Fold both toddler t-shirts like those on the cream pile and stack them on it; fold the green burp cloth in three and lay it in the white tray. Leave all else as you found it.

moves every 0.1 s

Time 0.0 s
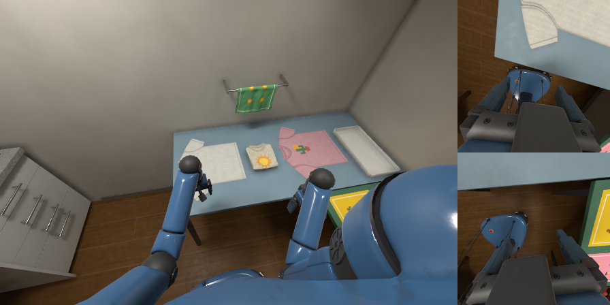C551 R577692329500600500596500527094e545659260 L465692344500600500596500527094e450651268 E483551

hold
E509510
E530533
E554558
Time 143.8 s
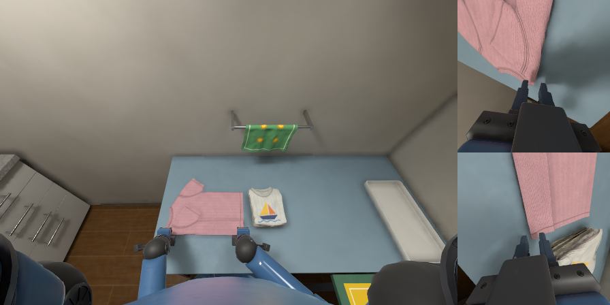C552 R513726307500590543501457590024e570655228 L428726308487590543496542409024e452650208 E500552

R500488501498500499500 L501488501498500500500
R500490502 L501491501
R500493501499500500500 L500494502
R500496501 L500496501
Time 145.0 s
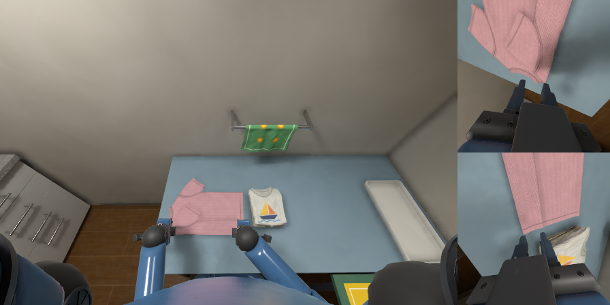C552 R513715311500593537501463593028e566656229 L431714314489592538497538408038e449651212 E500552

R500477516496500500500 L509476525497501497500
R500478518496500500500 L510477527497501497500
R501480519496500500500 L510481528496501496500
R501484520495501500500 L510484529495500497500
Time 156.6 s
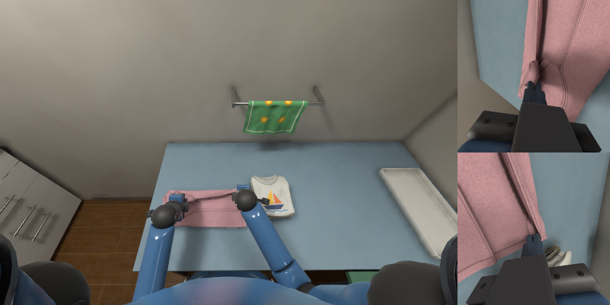C552 R514699344501586551501449586002e552659245 L449692333501582557498558418003e441655220 E500552

R500503497 L500514490504500500500
R500502497502500500500 L500512493503500500500
R500502498 L500509495
R500502499501500500500 L500506496501500500500
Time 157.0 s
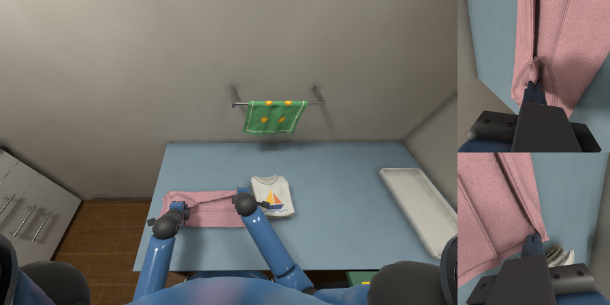C552 R514700343501584554501446584002e553659243 L449698330501579561498561421003e440653215 E500552

L500503498
hold
hold
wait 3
R500500498
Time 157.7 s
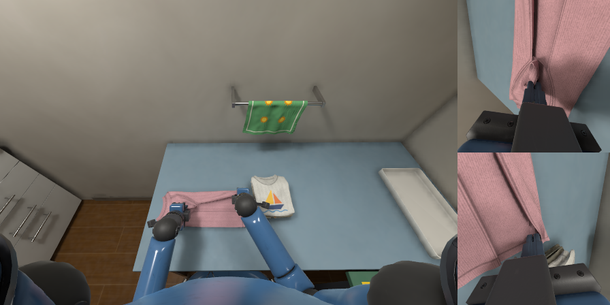C552 R514700342501584554501446584002e553659242 L449699329501579561498561421003e440652214 E500552

R500500495
R500499493501501500500
R500499494
R500500496
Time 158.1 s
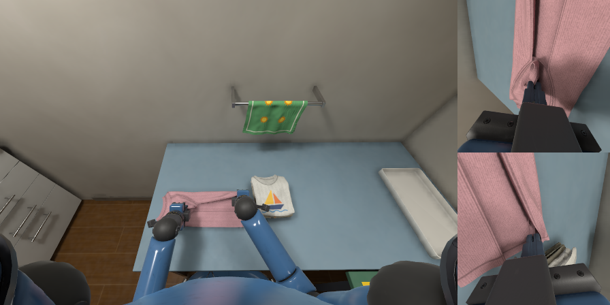C552 R514700340501584555502445584002e554659240 L449699329501579561498561421003e440652214 E500552

hold
hold
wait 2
R500499500500500500522 L500500500500500500523
hold
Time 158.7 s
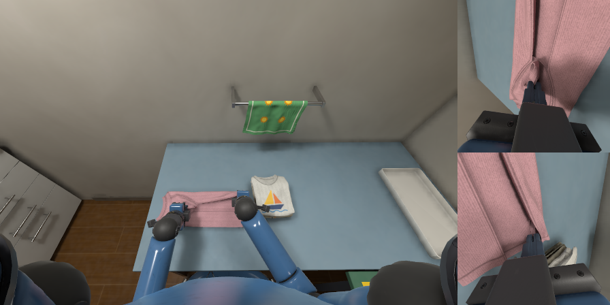C552 R514700340501584555502445584002e555659240 L449699329501579561498561421003e440652214 E500552

R500500500
hold
hold
hold
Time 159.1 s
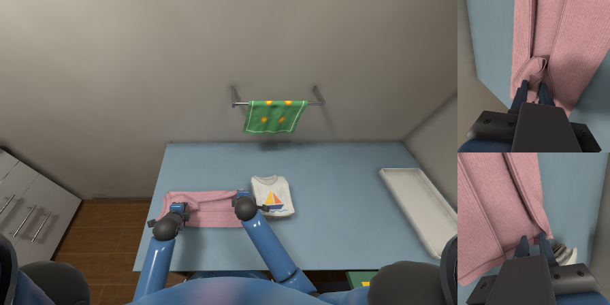C552 R514700340501584555502445584024e555659240 L449699329501579561498561421026e440652214 E500552

hold
R500499499499500500500 L500500499499500500500
R500499498498500500500 L500499498497500500500
R500498497497499500500 L500499497496500500500
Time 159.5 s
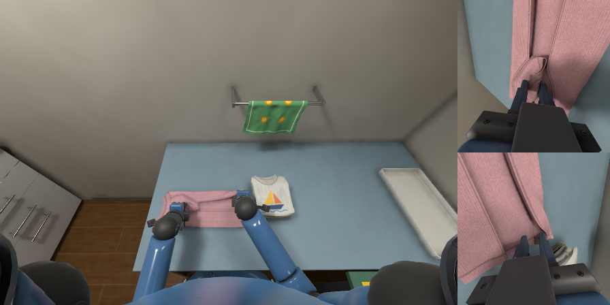C552 R514700339501585553502447585024e554659240 L449698329501581559498559419026e440653214 E500552

R500498496496499500500 L500499495495500500500
R500498496495500501500 L500499494493499500500
R500498495493500501500 L500500493491499500500
R500499494491500500500 L500500493490500500500
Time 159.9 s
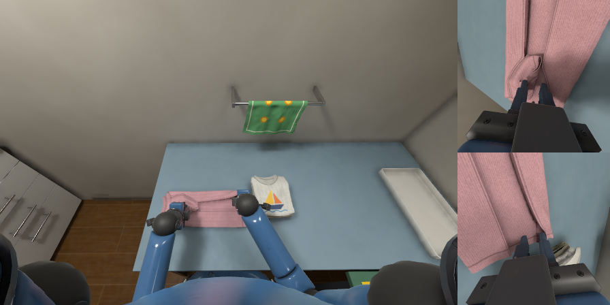C552 R514699337500589545501455589024e553659242 L449698326500587550499550413026e440654217 E500552

R500500494490500500500 L500501493489500500500
R500500494489500500500 L499501493487500500500
R500500494488500500500 L499501493485500500500
R500500494488500500500 L499501492485500500500
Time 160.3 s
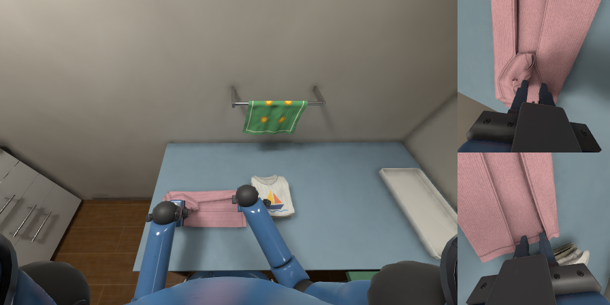C552 R514699334500596529502471596024e550659247 L449699323500595531499531405026e441656225 E500552

R500501493489500500500 L499501491487500500500
R500500493490500500500 L499501490489500500500
R500500493492500499500 L499501489490500500500
R500500492493500499500 L499500489492500500500
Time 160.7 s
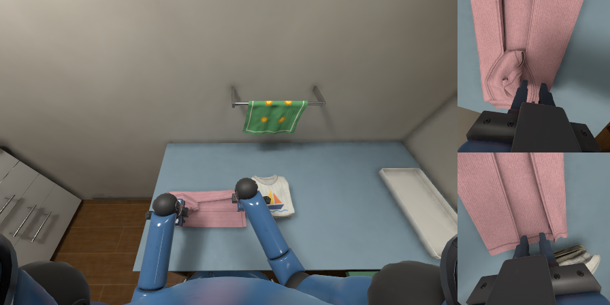C552 R513699331500599515501485599024e548659252 L448699318500599515499515401026e442657231 E500552

R499500492493500500500 L500501488493500500500
R499500493492500501500 L500501487493500500500
R500500493493500500500 L499500489494500500500
R500499494495500500500 L499499491496500500500
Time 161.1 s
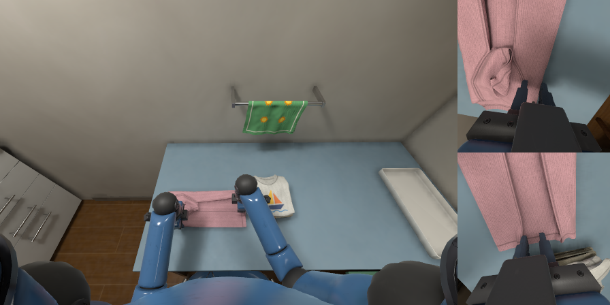C552 R513699328500600505502495600024e547658255 L448699313500600506499506400026e442657232 E500552

R499496496 L499497492
R499492496 L499492493
R499490496 L498489494501500500500
R499490497 L498489496
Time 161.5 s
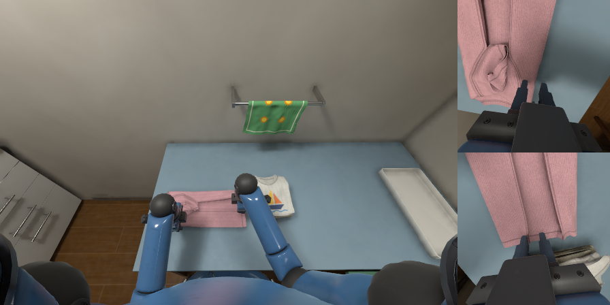C552 R513696326499600504502496600024e547658255 L447696310500600506499506400026e442657230 E500552

R499491499 L499491497501500500500
R499493500 L499493499
R499496500
L500499500
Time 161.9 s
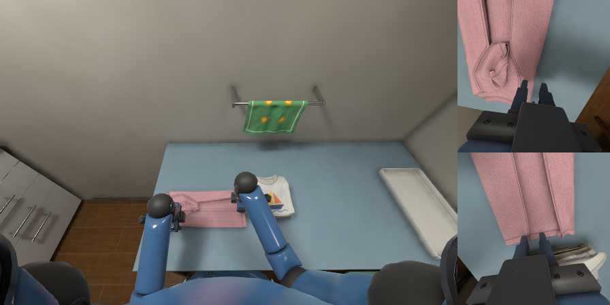C552 R512693326499600504502496600024e546658255 L447694310500600507499507400026e442657229 E500552

hold
hold
R500499500499500500540 L498498503501500500540
R500499501499500500540 L496497506501500500540
R499500502500499500540 L493497510500500500540
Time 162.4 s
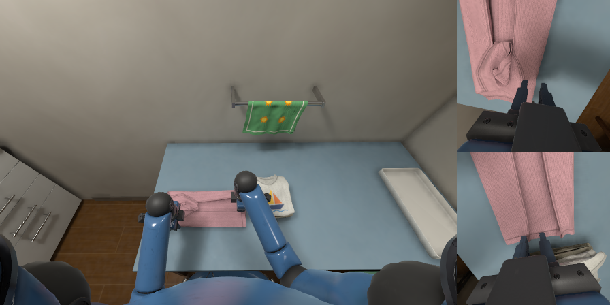C552 R512693327499600503501497600032e546658256 L446693312500600507499507400028e443657230 E500552

R498500502500499499540 L491497514500499500540
R498499503499499499540 L490498518500499500540
R499499503499499500540 L489498520500499500540
R499500504 L489498520500499500530
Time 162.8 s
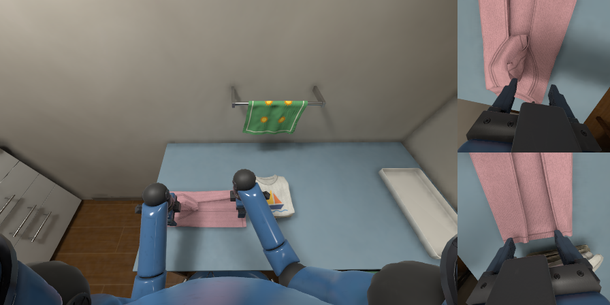C552 R512693328500600502500498600090e545658258 L441692320500600507500507400070e444658238 E500552

R498500504499500500500 L491500519499500500500
R498501504 L492503519498500500500
R498504504499500500500 L492505519497500500500
R498506504 L494508515496500500500
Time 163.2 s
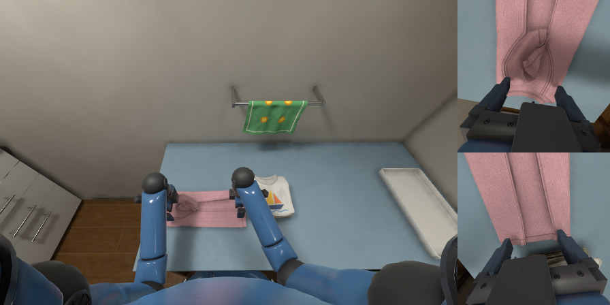C552 R511695330500600500500500600094e544657260 L438694328500600503500503400094e443659249 E500552

R499507504499500500500 L496510511496500500500
R500509502 L498511506
R500511500 L499512501
R500512498 L500512499
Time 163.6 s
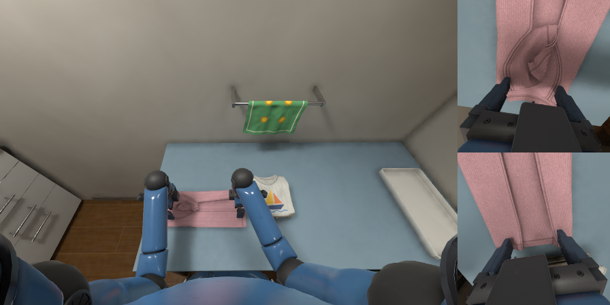C552 R511699330500600500500500600094e544657260 L437699330500600500500500400094e443659252 E500552

R500510499 L500510499
R500508500 L500508500
R500506501 L500506500
R500503500
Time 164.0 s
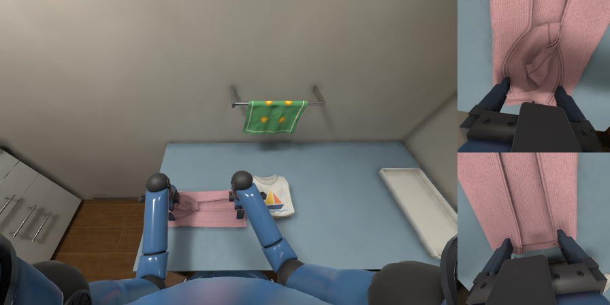C552 R511702331500600500500500600094e544657260 L437702330500600501500501400094e443659252 E500552

hold
hold
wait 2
R500501500 L500501500
hold
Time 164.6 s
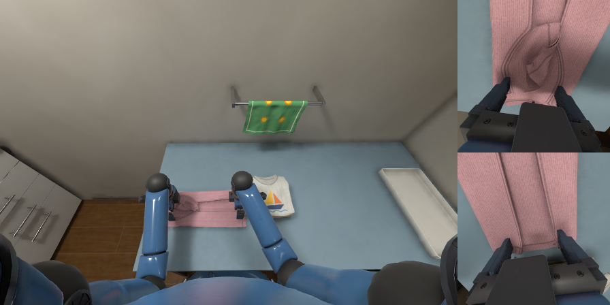C552 R511702330500600500500500600094e545657260 L437702330500600501500501400094e443659251 E500552

L500501500
R500500500
L500501500
hold
L500501500
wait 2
R499501501499499500500 L499501499500499500500
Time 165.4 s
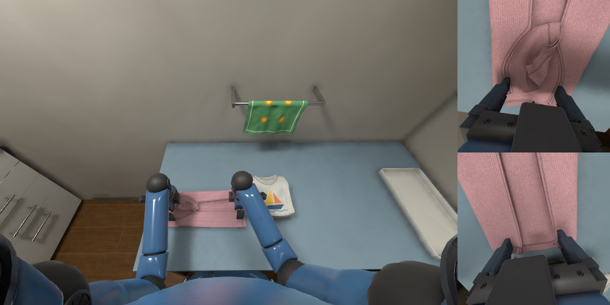C552 R511702331500600500500500600094e544657260 L437703330500600501500501400094e443659252 E500552

R497501504499497500500 L497501498500497500500
R495500508500495500500 L496501496500495500500
R494501511500493500500 L495502494499493500500
R494501515500491500500 L496502491499491500500
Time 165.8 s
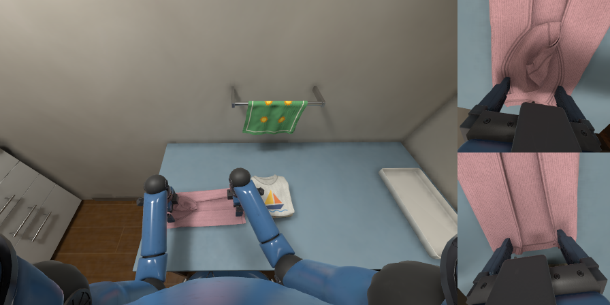C552 R508702335500600500491500600094e543657263 L435703328500600501509500400094e443659250 E500552

R494500518500489500500 L497501489500489500500
R493501520500488500500 L498501489500488501500
R493501521500488500500 L500502488499487501500
R493501521500487500500 L502502488499487500500
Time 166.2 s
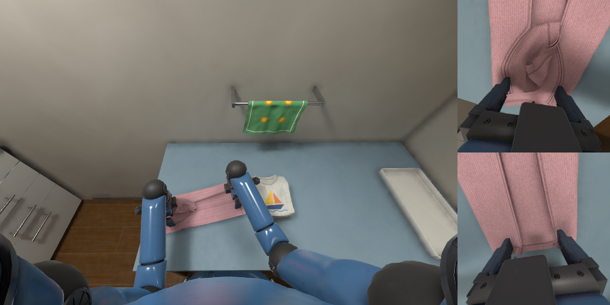C552 R506702343500600500473500596094e539654271 L435703323500600501527501404094e444659246 E500552

R493501520500487500500 L503501489500487500500
R493501519500488500500 L504501489500487500500
R493501519500488500500 L505502489500487500500
R493501519500487500500 L507502490499487500500
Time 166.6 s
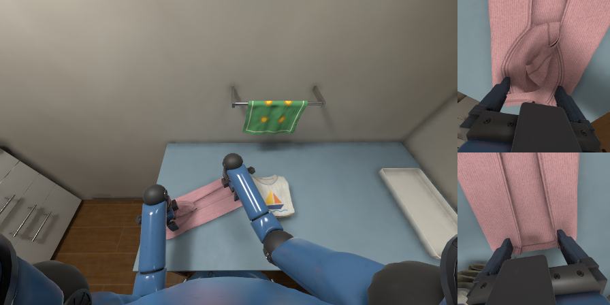C552 R503702352500600500454500589094e536651279 L437703319500600501545501411094e444659241 E500552

R493501519499487500500 L509502490499487500500
R492501519500488500500 L510502490500487500500
R492501518500488500500 L511502491500487500500
R493501517500488499500 L513502491500487499500
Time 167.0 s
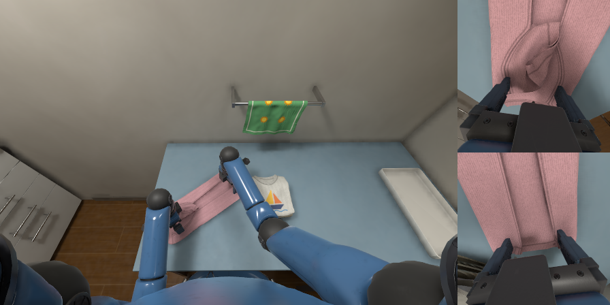C552 R499703360500600500438500579094e533647287 L441703315499600501561501421094e444658236 E500552

R493502517500487499500 L514502492500487499500
R493502516500487500500 L515502493499487500500
R493501516500488500500 L517502493499487500500
R494501516500488500500 L519502494500487500500
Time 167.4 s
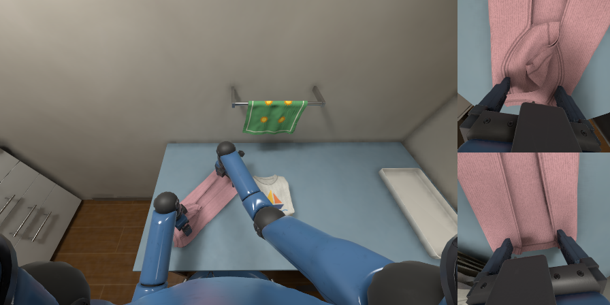C552 R497703368500600500424500565094e529642294 L448703312499600501576501435094e443658233 E500552

R494502515500487500500 L520502494500487500500
R494501514500488500500 L520502495500487499500
R494501513500488500500 L521502496500487499500
R494501513500487499500 L523501496499487500500
